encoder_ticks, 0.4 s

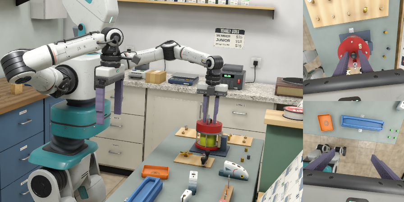R joints -23 109 54 118 120 -106 45, 320 -340 271, 0 0 -100, 0 -100 0, 128. L joints 109 37 -110 77 -73 86 -52, 549 247 140, 0 0 -100, 100 2 0, 34. Torso joints 370. Base. Camera 877 -1585 654, -31 92 -23, 94 33 5
1786,3287,2665,3394,3418,839,2562,128,3289,2466,801,2922,1212,3027,1459,34,370,0,0,2048

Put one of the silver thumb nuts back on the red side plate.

1786,3287,2665,3395,3418,839,2562,128,3302,2464,807,2916,1219,3044,1456,34,370,0,0,2048
